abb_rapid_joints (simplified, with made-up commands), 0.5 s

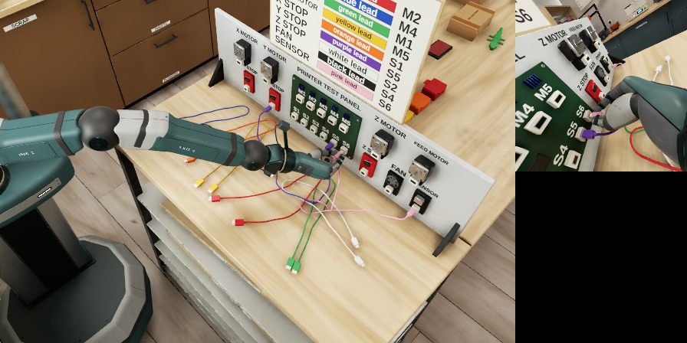R joints -51 74 43 -7 86, 590 721 78, -1 95 -31, 99 -4 -15, 0, tips 12 36 124, 18 56 126, 7 45 62. Torso joints 610. Base. Camera 1023 34 1009, -45 42 -78, 69 73 -1
MoveAbsJ [-51.5,74.0,42.8,-7.3,85.9], v10, fine, tool0;
g_MoveTo 0.2;
Set_thumb [11.8,35.6,124.3];
Set_index [17.5,56.5,126.2];
Set_middle [6.7,45.2,62.3];
Set_torso [610.5];
Set_base [0.0,0.0,0.0];

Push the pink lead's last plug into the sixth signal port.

MoveAbsJ [-51.8,74.8,41.0,-6.0,86.6], v20, fine, tool0;
g_MoveTo 0.1;
Set_thumb [16.9,53.6,118.3];
Set_index [19.5,37.5,118.2];
Set_middle [6.7,45.3,62.3];
